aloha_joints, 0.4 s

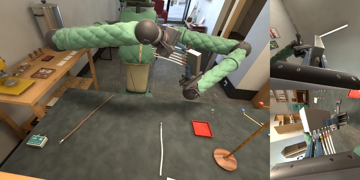R joints 98 17 -79 95 -39 52 36, 647 281 1171, -39 81 -43, 29 -33 -90, 7. L joints 92 69 -109 118 78 84 91, 683 324 1120, 18 -32 93, -59 72 36, 22. Torso joints 524. Camera 1231 133 1407, -75 -8 -65, -14 99 3
[1.608, 1.196, -1.901, 2.059, 1.369, 1.469, 1.585, 0.20, 1.708, 0.294, -1.376, 1.653, -0.678, 0.901, 0.625, 0.07, 0.524]

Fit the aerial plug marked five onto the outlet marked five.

[1.608, 1.195, -1.900, 2.060, 1.371, 1.469, 1.584, 0.00, 1.710, 0.313, -1.388, 1.670, -0.701, 0.863, 0.637, 0.00, 0.524]
